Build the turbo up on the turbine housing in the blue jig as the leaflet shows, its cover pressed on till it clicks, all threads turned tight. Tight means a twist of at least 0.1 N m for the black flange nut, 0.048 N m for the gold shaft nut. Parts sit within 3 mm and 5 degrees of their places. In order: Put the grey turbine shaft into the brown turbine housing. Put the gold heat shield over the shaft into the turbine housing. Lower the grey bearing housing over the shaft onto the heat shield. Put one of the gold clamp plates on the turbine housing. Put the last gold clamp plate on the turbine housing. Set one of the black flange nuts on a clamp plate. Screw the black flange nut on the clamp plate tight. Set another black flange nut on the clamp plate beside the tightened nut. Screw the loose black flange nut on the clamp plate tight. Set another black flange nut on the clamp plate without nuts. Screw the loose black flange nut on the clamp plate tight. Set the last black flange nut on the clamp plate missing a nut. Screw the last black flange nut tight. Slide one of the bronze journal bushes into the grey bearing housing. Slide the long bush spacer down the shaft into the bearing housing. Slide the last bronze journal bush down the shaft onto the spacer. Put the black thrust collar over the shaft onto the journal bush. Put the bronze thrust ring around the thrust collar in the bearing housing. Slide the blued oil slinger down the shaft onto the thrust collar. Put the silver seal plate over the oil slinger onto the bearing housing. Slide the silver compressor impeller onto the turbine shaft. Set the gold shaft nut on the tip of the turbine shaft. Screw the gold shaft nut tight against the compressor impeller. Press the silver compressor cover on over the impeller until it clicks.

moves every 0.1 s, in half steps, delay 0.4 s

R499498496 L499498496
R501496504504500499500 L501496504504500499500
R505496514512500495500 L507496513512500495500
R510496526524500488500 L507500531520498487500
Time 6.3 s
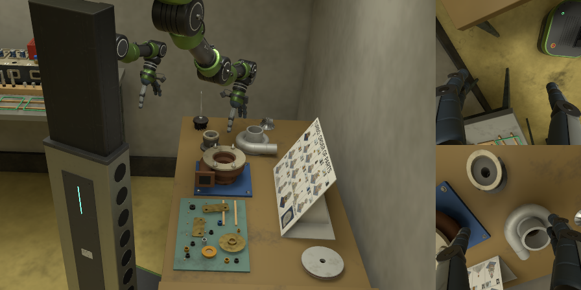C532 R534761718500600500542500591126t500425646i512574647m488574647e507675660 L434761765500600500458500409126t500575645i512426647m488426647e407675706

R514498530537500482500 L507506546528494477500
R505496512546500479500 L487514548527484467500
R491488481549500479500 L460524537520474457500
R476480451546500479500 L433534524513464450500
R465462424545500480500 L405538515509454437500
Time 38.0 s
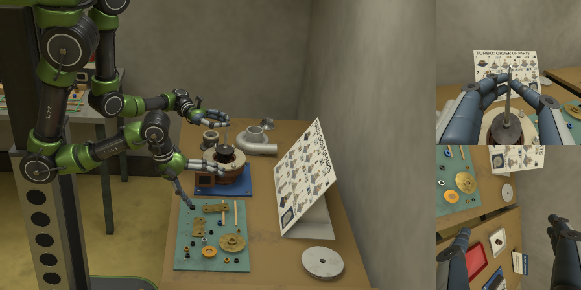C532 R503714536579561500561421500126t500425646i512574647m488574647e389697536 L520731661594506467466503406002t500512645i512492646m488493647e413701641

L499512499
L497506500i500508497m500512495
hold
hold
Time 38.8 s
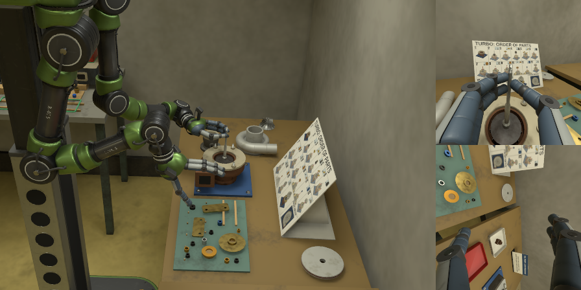C532 R503714536579561500561421500126t500425646i512574647m488574647e389697536 L520743661594506467466503406002t500511645i512492646m488493647e416702644

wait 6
R508512503496492501500t500504500i500496500m500496500 Lt500492497i500506498m500509496
R521530508490484504500t500512500i500488500m500488500 Lt500497499i500502499m500503499
R542560518481468506500 Lt500501500i500499500m500499500
R558584528471454510500t500511499i500489499m500489499 Lt500502500i500498500m500498500
R569604536466440513500t500511499i500489499m500489499 Lt500503500i500497500m500497500
R573614544461432517500t500511500i500489500m500489500 Lt500504500i500496500m500496500
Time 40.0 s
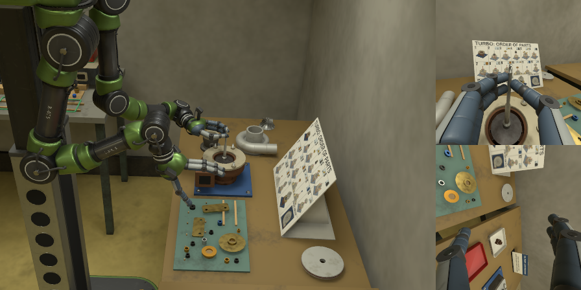C532 R503714536579562501561421501126t500426646i512573647m488573647e389697536 L520743661594506467466503406002t500512645i512492646m488493647e416702644

R569620548458426520500t500512500i500488500m500488500 L491500503t500513499i500487500m500485499
R565622552455420522500t500513498i500487497m500487497 L480498505t500513500i500486500m500484499
R555624556452412528500t500512493i500488493m500488493 L464492511t500508500i500488500
R547624557449406534500t500513487i500487487m500487487 L454484515
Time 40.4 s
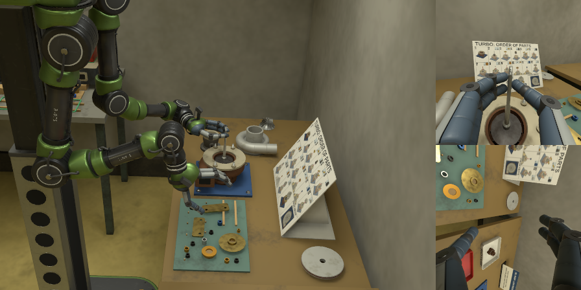C532 R512727541574566510562427527100t500441645i512558647m488558647e399699535 L520742661594506467466503406007t500514646i512490646m488491647e416702644

R535618555446400536500t500512486i500488487m500488487 L451472518503500500500
R528612551445398540500t500512490i500489491m500489491 L455462522507500502500
R518596546445398543500t500509498i500495499m500495499 L469458540528500507500
R513580537447406543500t500501499i500500499m500500499 L482460563549500512500
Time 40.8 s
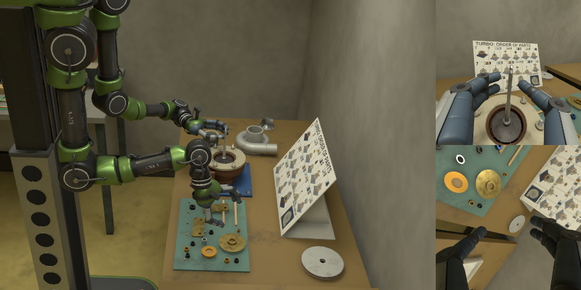C532 R524749550556580522547447571069t500456643i512542644m488542644e416702536 L518742662594506467466503406032t500527645i512477646m488477647e415702643

R505556526459424535500t500507497i500494498m500494498 L492464595573496520500
R501536516469446526500t500500498i500498498m500498498 L497466617587492526500
R496518507483470514500 L494460631591488527500
R496506501t500498501 L485454634587486526500
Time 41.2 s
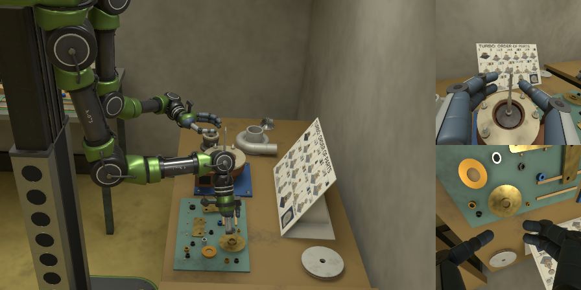C532 R529770559522596517502482598041t500470630i512529632m488529632e436700541 L510737666594509467466507406035t500526645i512475646m488474647e412701639

L477446631578482523500
L470438626573480522500
L465430620567478519500
L459424612563476518500
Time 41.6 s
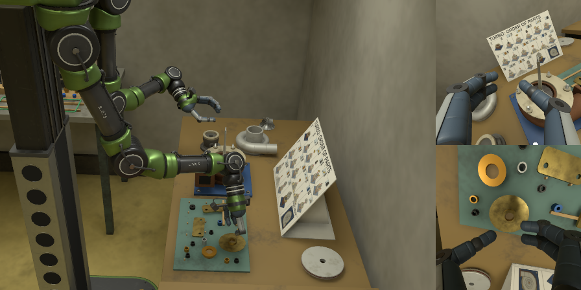C532 R530778562500600500467500594036t500473629i512526631m488526631e447697547 L510732685592534480465545418035t500526645i512475646m488474647e414701640

L452418604559474516500
L448412600556472516500
L441406593553472516500
L439402584550472516500
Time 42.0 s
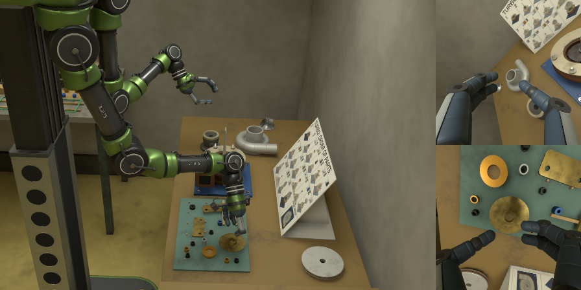C532 R529778562500600500465500594038t500472630i512527631m488527631e447697548 L505722708587549509465573441035t500526645i512475646m488474647e417702643

L435402574546472514500
L437406564543472511500
L447424549534478510500
L461446531525484507500
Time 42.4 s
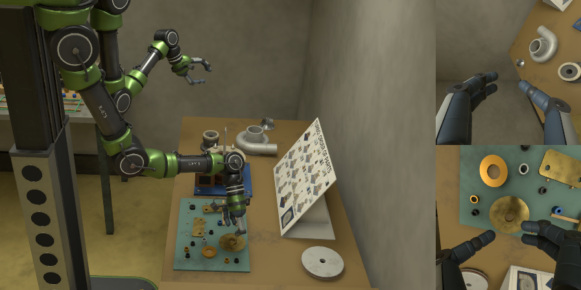C532 R529778562500600500466500594038t500472630i512527631m488527631e447697548 L497708727578549539465586463035t500526645i512475646m488474647e418702645

L478468515
hold
hold
hold
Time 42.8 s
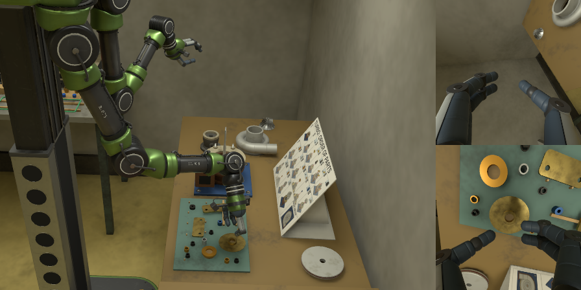C532 R529778562500600500466500594038t500472630i512527631m488527631e447697548 L486692740567541562462591481035t500526645i512475646m488474647e419702647

hold
hold
hold
L497500497
hold
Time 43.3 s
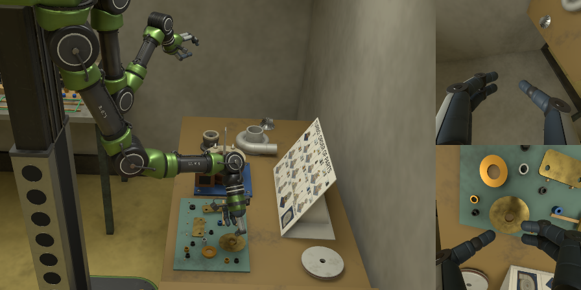C532 R529778562500600500466500594038t500472630i512527631m488527631e447697548 L484688742564538567461591485035t500526645i512475646m488474647e420702648

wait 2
R497508500
R497518500
R494534500
R493546498
R494550500
R494546500
R497534500
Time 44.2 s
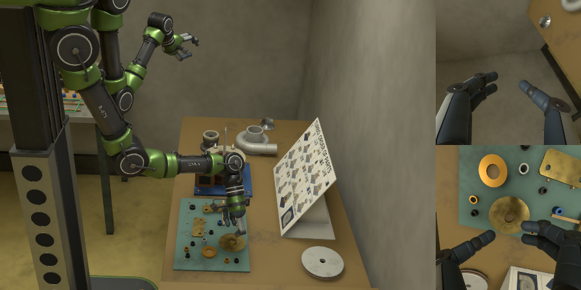C532 R529779562500600500466500594038t500472630i512527631m488527631e447697548 L484688742564538567461591485035t500526645i512475646m488474647e419702648

R497522500503498500500
hold
hold
R497500497500500500500
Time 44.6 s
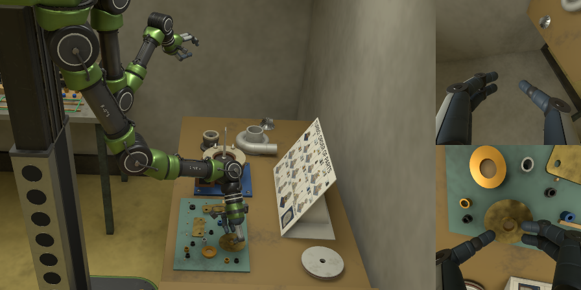C532 R529787563500600500466500594038t500472630i512527631m488527631e450695549 L484688742564538567461591485035t500526645i512475646m488474647e419702648

hold
hold
Rt500504500i500496500m500496500
Rt500505500i500495500m500495500
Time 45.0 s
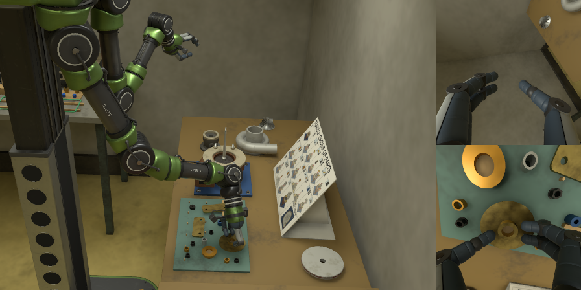C532 R529790563500600501465499594038t500472630i512527631m488527631e451695549 L484688742564538567461591485035t500526645i512475646m488474647e419702648

Rt500505500i500495500m500495500
Rt500505500i500495500m500495500
Rt500505500i500495500m500495500
Rt500505500i500495500m500495500
Rt500505500i500495500m500495500
Rt500501500i500499500m500499500
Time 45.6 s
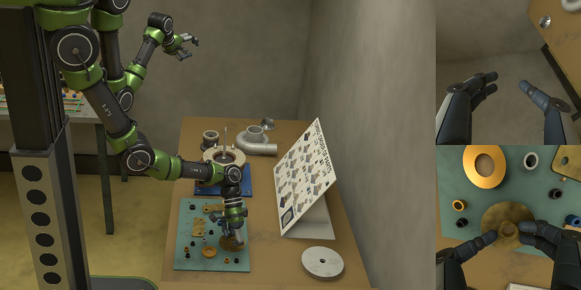C532 R529790563500600500465499594029t500476630i512523631m488523631e451695549 L484688742564538567461591485035t500526645i512475646m488474647e419702648

Rt500504498i500497498m500497498
hold
Rt500506498i500495498m500495498
Rt500506498m500494498
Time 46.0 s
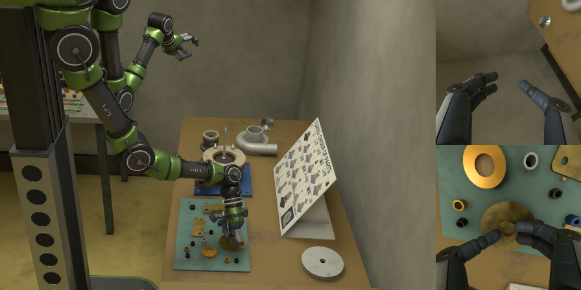C532 R529790563500600500465500594020t500481630i512518631m488519631e451695549 L484688742564538567461591485035t500526645i512475646m488474647e419702648

Rt500506497i500494498
Rt500507496i500493497m500493497
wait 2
R499496499t500509495i500492496m500492496
R499490499
R499474501
R497456506500498500500t500510495i500491496m500491496
R496434523500494500500
R496416539500490500500t500511493i500490495m500490495
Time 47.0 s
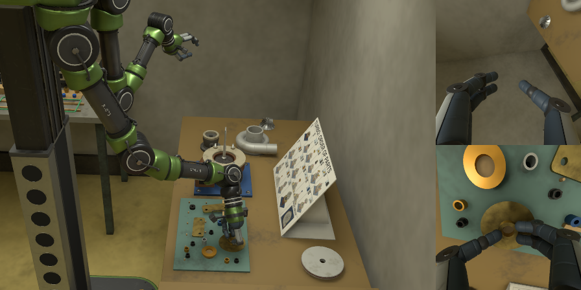C532 R529790563500600500465499594019t500482629i512518631m488518631e451695549 L484688742564538567461591485035t500526645i512475646m488474647e419702648

R494404561500484500500
R492396576500480500500t500513493
R490394586500478500500
R490392589500478500500
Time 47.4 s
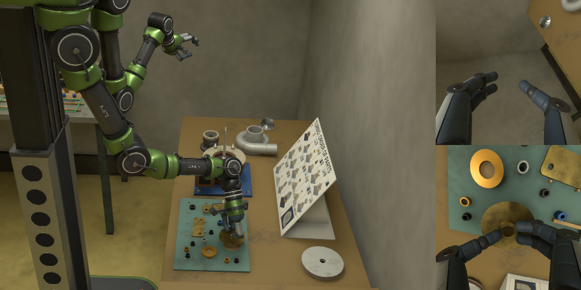C532 R528782565500600500463499593019t500482629i512518631m488518631e448696549 L484688742564538567461591485035t500526645i512475646m488474647e419702648

R493390589500478500500
R491392587500478500500
R491392587501478501500
R491392587501478501500
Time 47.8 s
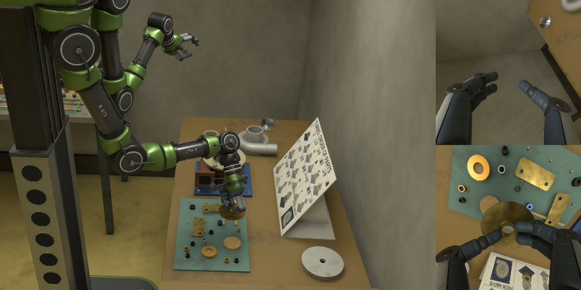C532 R527764578500600500453500588019t500482629i512518631m488518631e445697550 L484688742564538567461591485035t500526645i512475646m488474647e419702648

R491392587501478501500
R491396590500478500500
R489410597500476500500
R488428607500476500500
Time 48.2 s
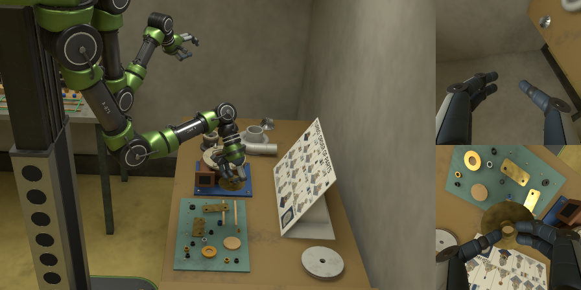C532 R526746593500600500441500581019t500482629i512518631m488518631e446696556 L484688742564538567461591485035t500526645i512475646m488474647e419702648

R487454618501476501500
R487474630501478501500
R487490635500478500500
R487494638501478499500
